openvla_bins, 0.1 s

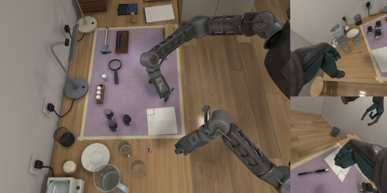R 102 -15 1263, 11 45 89, 45 77 -45, 0, tips 15 40 124, 24 51 126, 6 51 125, -10 40 65. L 176 212 1009, 7 47 88, 91 -39 13, 48, tips 14 -15 125, 24 -78 125, 6 -78 125, -10 -40 66. Base. Camera 1243, -7 -47 -88

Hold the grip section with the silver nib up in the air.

131 126 132 125 116 109 92 128 123 128 128 133 128 128 133 128 128 128 128 128 128 128 128 128 128 129 128 128 128 128 128 128 128 128 128 128 128 128 128 128 128
